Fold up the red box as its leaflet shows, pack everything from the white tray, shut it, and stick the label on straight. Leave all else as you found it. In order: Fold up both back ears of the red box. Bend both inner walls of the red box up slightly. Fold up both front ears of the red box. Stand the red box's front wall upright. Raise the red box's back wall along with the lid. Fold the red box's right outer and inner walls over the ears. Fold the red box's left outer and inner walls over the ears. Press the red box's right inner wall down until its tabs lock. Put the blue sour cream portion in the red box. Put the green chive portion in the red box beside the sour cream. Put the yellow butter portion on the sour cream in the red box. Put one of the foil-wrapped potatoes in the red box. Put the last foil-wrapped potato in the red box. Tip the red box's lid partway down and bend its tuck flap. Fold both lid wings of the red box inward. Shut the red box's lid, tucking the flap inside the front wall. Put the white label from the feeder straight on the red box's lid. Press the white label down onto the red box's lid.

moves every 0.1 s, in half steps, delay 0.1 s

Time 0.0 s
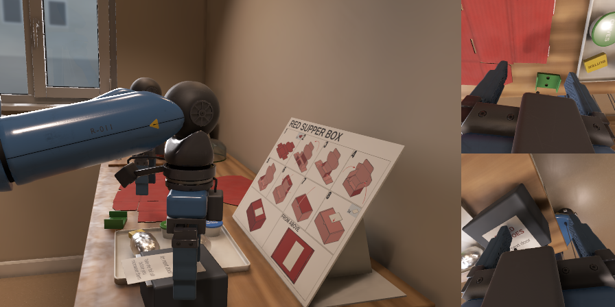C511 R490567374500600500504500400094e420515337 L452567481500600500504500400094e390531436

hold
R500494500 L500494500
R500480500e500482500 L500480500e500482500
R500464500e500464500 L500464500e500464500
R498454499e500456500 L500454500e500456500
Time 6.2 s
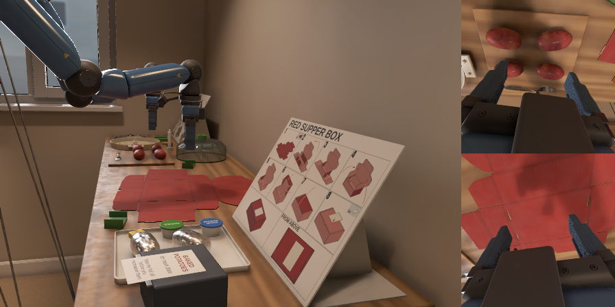C511 R471553553500600500515500401094e405501509 L421553655500600500515500401094e364517604

R539504397493500495500 L582498418507500498460
R546510385491498494500 L591500407510500497460
R546524385490498492460 L593510406510500497460
R542540390490500492460 L592522409508500497460
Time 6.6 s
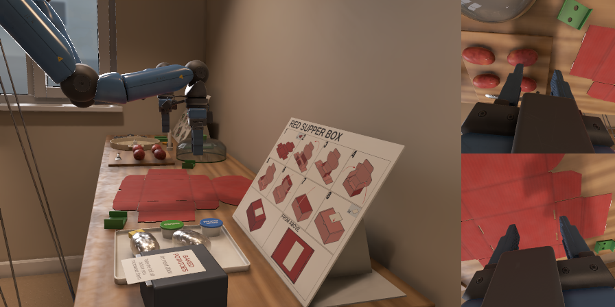C511 R480554530505600494516493402060e405504501 L440553637502600507515507401040e369516599

R539554397490500494460 L590534413509500495468
R536562404490498494460 L587544416509500495500
R531558417490498494460 L584550417508500497500
R527546433491500494460 L582554418508500497500
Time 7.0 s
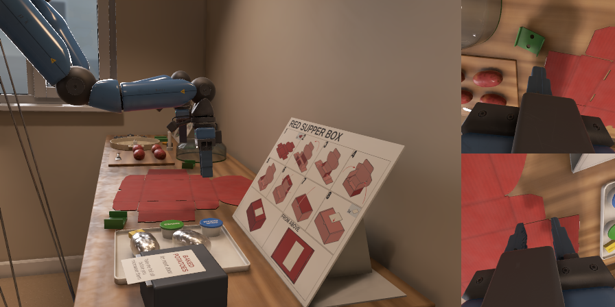C511 R488567508509599487516485402034e406506492 L460562617504599514515513402000e379513592

R517524464 L571550429506500496500
L556540445504500495500
R497500501 L531520471
R497498503 L507504492501500498500
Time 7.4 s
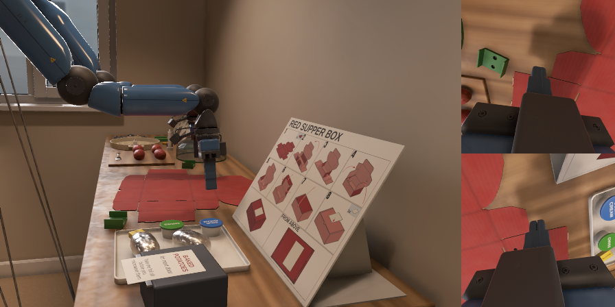C511 R491572501511598484516483403000e408505489 L474571603506598518516517403000e390507586

L497500501
hold
hold
hold
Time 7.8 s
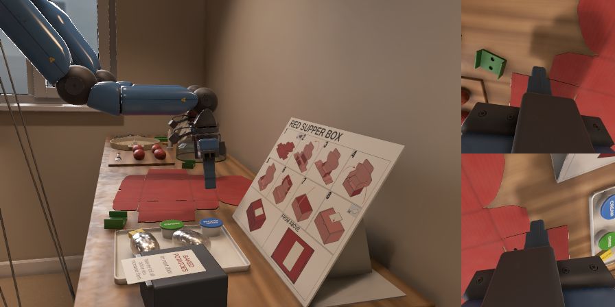C511 R491571501511598484516482403000e408505490 L474571603506598519516517403000e391507586

hold
hold
R495534496501500498500 L495534496
R490568492 L492568493
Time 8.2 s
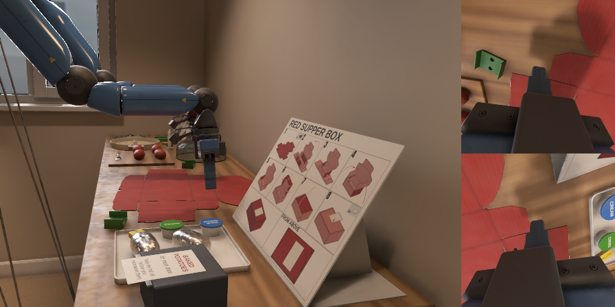C511 R491572501511598484516482403000e408505490 L475572603506598519516517403000e391507586

R491572494 L495570491
R498556499 L500554494
R497532507 L502530490
R497508514 L501508486
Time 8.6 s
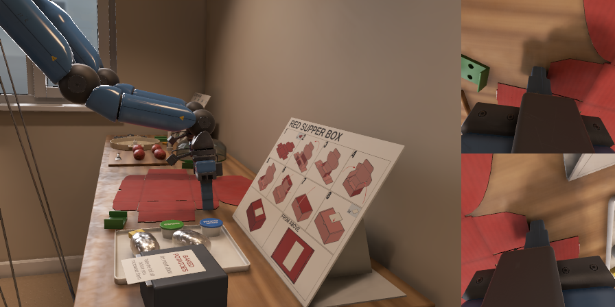C511 R490587500511598484516482403000e409504490 L474586601506598519516518403000e394505585

R497494514 L501494486
R499482508 L501484492497500501500
R499472508 L502474494
R498468510 L501468492
